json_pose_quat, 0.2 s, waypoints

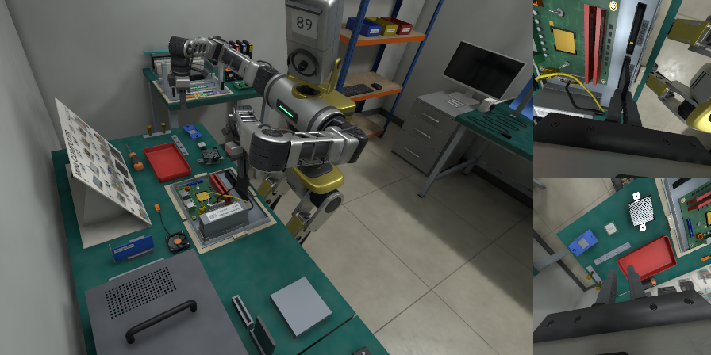R 339 -330 219, 0 0 -100, 26 97 0, 20. L 255 8 114, 0 17 -98, -100 -1 0, 6. Base. Camera 677 675 777, -47 -60 -64, -84 52 13
{"right": {"position": [0.339, -0.330, 0.219], "rotation": [0.000, -0.130, -0.992, 0.000], "gripper": 0.020}, "left": {"position": [0.255, 0.008, 0.114], "rotation": [0.061, -0.707, 0.701, 0.063], "gripper": 0.006}, "base": [0.000, 0.000, 0.000]}

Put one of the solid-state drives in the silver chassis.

{"left": {"position": [0.255, 0.009, 0.102], "rotation": [0.061, -0.708, 0.701, 0.063], "gripper": 0.000}}
